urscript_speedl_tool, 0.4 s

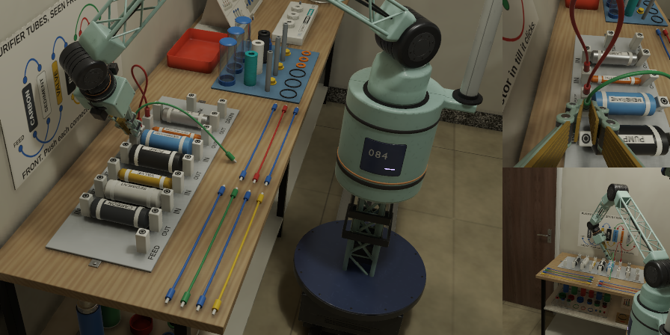R -291 981 1504, 19 83 52, 93 1 -36, 13. Base. Camera 1075, 3 59 81, 100 -5 0

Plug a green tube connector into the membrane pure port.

speedl(in_tool([0.000, -0.001, -0.003, 0.01, 0.00, 0.00]), a=5)
rq_move(221)
set_base([0.000, 0.000, 0.000])
